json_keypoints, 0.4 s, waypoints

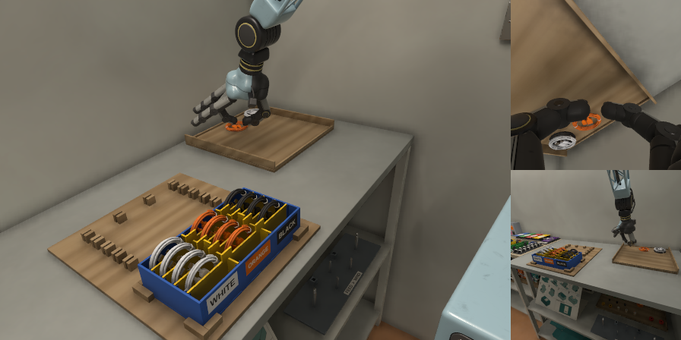R 857 -196 948, 37 -4 -93, 61 77 21, 13, tips 0 -20 158, 30 125 157, 0 17 160, -30 121 160. Base. Camera 136 476 1339, 62 -62 -49, -73 -68 -5
{"arm": {"points": [812.8, -190.9, 1059.7, 846.9, -208.6, 944.8, 866.9, -183.4, 951.6], "thumb": [0.0, -19.5, 158.1], "index": [30.3, 124.6, 156.9], "middle": [0.0, 16.6, 160.1], "ring": [-30.3, 120.8, 160.5]}, "base": [0.0, 0.0, 0.000]}

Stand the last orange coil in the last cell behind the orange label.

{"arm": {"points": [912.5, -318.9, 1019.9, 957.4, -337.9, 909.1, 970.5, -308.8, 914.1], "thumb": [0.0, -19.4, 157.7], "index": [30.3, 124.6, 157.0], "middle": [0.0, 15.9, 159.9], "ring": [-30.3, 125.2, 156.2]}}
